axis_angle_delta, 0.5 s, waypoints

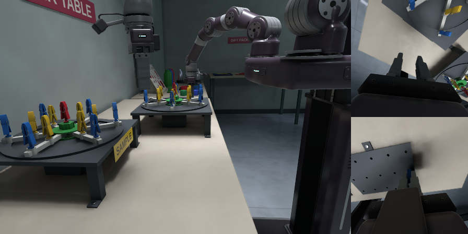R 361 -618 56, 0 0 -100, -1 -100 0, 11. L 474 232 234, -1 0 -100, 37 -93 0, 36. Base. Camera 347 750 291, 9 -96 -27, -100 -8 -3

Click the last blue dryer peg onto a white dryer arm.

right position: 0.9 2.1 3.2; rotation: -0.01 0.01 1.00 4.6; gripper: 0.0
left position: 0.0 0.0 0.0; rotation: -0.84 0.54 0.05 0.1
base: 0.0 0.0 0.0
